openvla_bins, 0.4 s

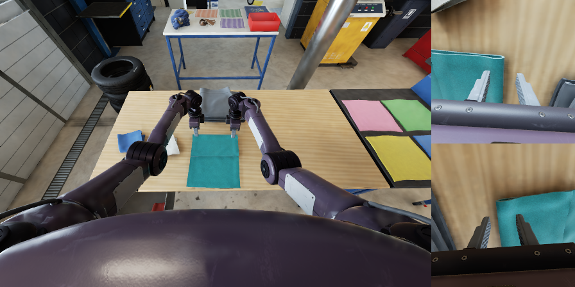R 97 -62 813, 0 61 79, -4 79 -61, 41. L -104 -70 819, -1 61 79, 4 -79 61, 42. Base. Head 0 58. Camera 1503, 0 -53 -85

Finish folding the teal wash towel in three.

128 130 134 128 127 126 95 128 132 132 128 127 127 97 128 128 128 128 128
